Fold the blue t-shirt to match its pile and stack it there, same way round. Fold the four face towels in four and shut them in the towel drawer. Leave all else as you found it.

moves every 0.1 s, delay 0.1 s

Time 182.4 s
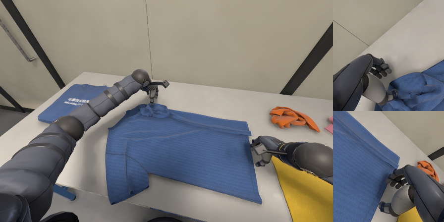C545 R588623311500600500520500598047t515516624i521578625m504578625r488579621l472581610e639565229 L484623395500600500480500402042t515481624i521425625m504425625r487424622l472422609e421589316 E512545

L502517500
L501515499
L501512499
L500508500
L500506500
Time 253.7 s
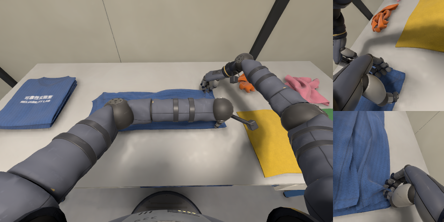C552 R558631387500600501408499539000t516545622i523558626m504556625r488551621l472553610e598579303 L563629336503600504444505418053t515487624i521419625m504419625r487418622l472416610e466582310 E500552

L499501497501500500500i500497500m500497500l500497500
L500503498
L500505500
L500506500
L500506500
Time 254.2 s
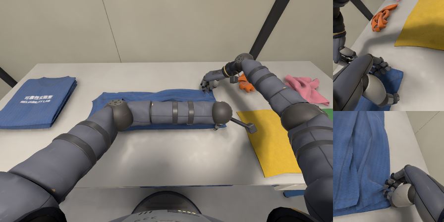C552 R558631387500600501408499539000t516545622i523558626m504556625r488551621l472553610e597579303 L562631335504600506444507418060t515490624i521416625m504416625r487415622l472413609e465583310 E500552

L500505500
L500505500
hold
Lt501500500
hold
L499503500
hold
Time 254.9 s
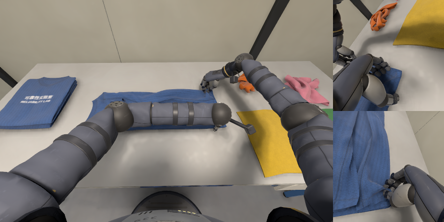C552 R558631387500600501408499539000t516545622i523558626m504556625r488551621l472553610e598579304 L562632335504600505443506418060t514490624i521416625m504415625r487415622l472413609e465584310 E500552

Lt502500500
Lt501499500r501503500l500503500
Lt501494500i500502500m500501500r501506500l500506500
L500503501t501488500i500506500m500503500
Lt502478497i500511499m500506499r500503500
L501503502t502476496i500512499m500507499r500502500l500502500
Lt501481496i500511498m500509499r500505500l500505500
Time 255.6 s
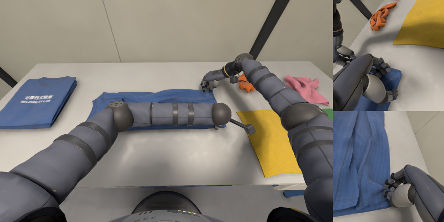C552 R558631387500600501408499539000t516545622i523558626m504556625r488551621l472553610e598579304 L562633335503600505443506418039t516475623i521424625m504419625r488421622l472419610e465585310 E500552

L500501501t500494499i500506499m500507500r500508500l500507500
L500501501t500501501i500503500m500506500r500508500l500507500
Lt499504502r500506500l500506500
L501501501t499506502i500499501m500502501r500502500l500502500
Lt499511503i500498501m500502501r500499500l500499500
